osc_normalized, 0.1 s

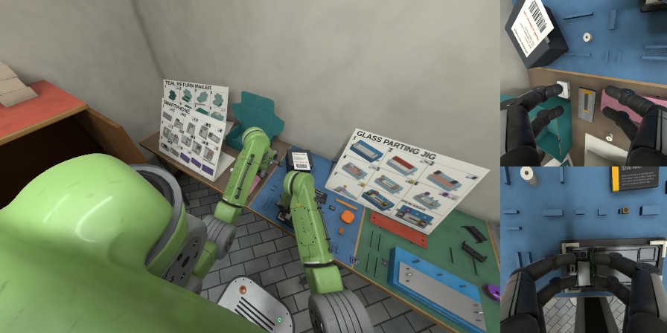R 462 70 31, 19 -2 -98, 0 -100 2, 20, tips 18 -18 131, 18 18 130, -18 18 131, -18 -18 130. L 556 248 114, 44 0 -90, -90 0 -44, 59, tips 18 37 138, 18 -37 138, -18 -38 138, -18 38 138. Base. Camera 98 43 696, 54 35 -76, 54 -84 0

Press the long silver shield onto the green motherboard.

[0.005, 0.000, -0.012, 0.000, 0.000, 0.000, 0.71, 0.000, 0.016, 0.001, 0.000, -0.011, 0.001, 0.000, -0.016, 0.000, 0.000, 0.015, 0.000, 0.000, 0.000, 0.000, 0.000, 0.000, 0.000, 0.07, 0.000, 0.000, 0.000, 0.000, 0.000, 0.000, 0.000, 0.000, 0.000, 0.000, 0.000, 0.000, 0.000, 0.000, 0.000]
